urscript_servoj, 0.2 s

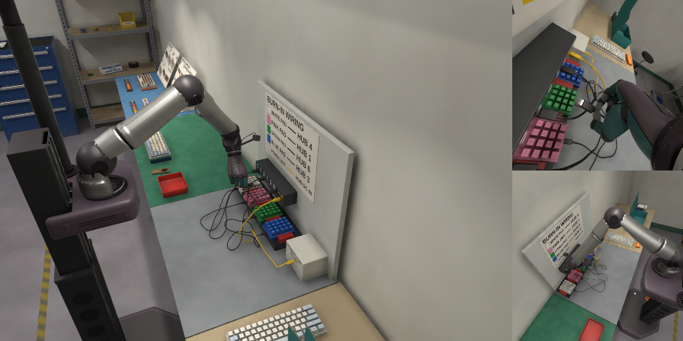R joints -6 63 25 80 122 -74 -20, 563 81 970, 10 0 -99, -22 -98 -2, 0, tips 18 36 107, 19 50 108, 7 45 63, -10 43 55, -22 42 50. Torso joints 855. Base. Camera 150 -1076 1838, 31 78 -54, 92 -38 -2
servoj([-0.0978, 1.0986, 0.4346, 1.4028, 2.1361, -1.2854, -0.3428])
rq_move(255)
set_thumb([0.018, 0.036, 0.107])
set_index([0.019, 0.050, 0.108])
set_middle([0.007, 0.045, 0.063])
set_ring([-0.010, 0.043, 0.055])
set_little([-0.022, 0.042, 0.050])
set_torso([0.855])
set_base([0.000, 0.000, 0.0000])

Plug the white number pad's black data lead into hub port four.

servoj([-0.0921, 1.1296, 0.4269, 1.3452, 2.0688, -1.2708, -0.4894])
set_thumb([0.019, 0.047, 0.101])
set_index([0.022, 0.040, 0.101])
set_ring([-0.010, 0.044, 0.055])
set_little([-0.021, 0.041, 0.051])
